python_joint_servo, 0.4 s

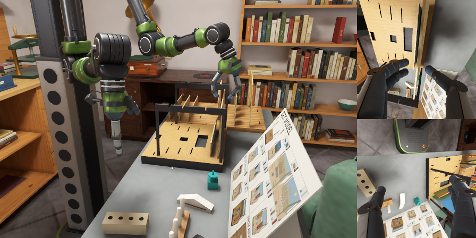R joints 44 -5 118 -8 -104 -138, 325 -412 213, 0 47 -88, -3 88 47, 126, tips 0 -75 146, 12 74 147, -12 74 147. L joints -27 22 85 -7 -75 -150, 579 -45 221, -15 -15 -98, 99 -1 -15, 33, tips 0 26 145, 12 -24 146, -12 -24 147. Torso joints 783. Base. Camera 615 -1064 529, -19 91 -38, 98 21 0
right.servo_j([0.769, -0.087, 2.059, -0.139, -1.810, -2.410])
right.gripper.move(0.126)
right.move_thumb(0.000, -0.075, 0.146)
right.move_index(0.012, 0.074, 0.147)
right.move_middle(-0.012, 0.074, 0.147)
left.servo_j([-0.464, 0.382, 1.480, -0.130, -1.307, -2.625])
left.gripper.move(0.033)
left.move_thumb(0.000, 0.026, 0.145)
left.move_index(0.012, -0.024, 0.146)
left.move_middle(-0.012, -0.024, 0.147)
torso.move(0.783)
base.move(0.000, 0.000, 0.000)

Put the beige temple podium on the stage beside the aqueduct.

right.servo_j([0.721, -0.041, 1.909, -0.363, -1.795, -2.119])
left.servo_j([-0.366, 0.260, 1.760, -0.119, -1.479, -2.541])
left.gripper.move(0.115)
left.move_thumb(0.000, 0.071, 0.146)
left.move_index(0.012, -0.068, 0.147)
left.move_middle(-0.012, -0.069, 0.147)
